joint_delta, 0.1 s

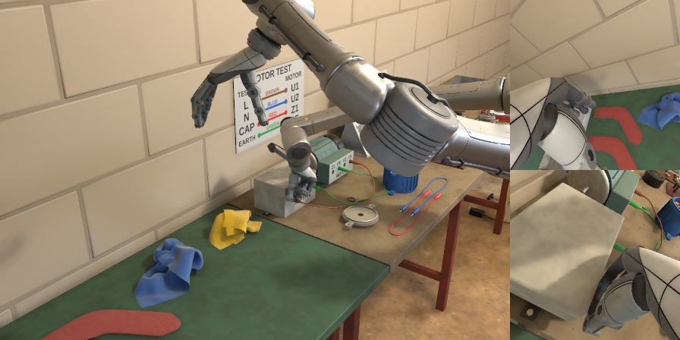R joints 80 17 -85 40 -107 87 -36, 743 -63 60, 20 23 -95, -15 -95 -26, 0, tips 18 42 122, 19 62 123, 7 48 68, -11 46 60. L joints 94 89 -61 87 -100 91 -136, 612 453 511, 0 0 -100, -89 -46 0, 104, tips 9 10 133, 25 -112 135, 6 -113 135, -11 -113 131. Torso joints 810. Camera 64 1250 833, 48 -77 -41, -85 -52 -2

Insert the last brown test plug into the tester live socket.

R500501500504500501502500t504532481i507469478m500500500r500500500 L500502501502501500500500
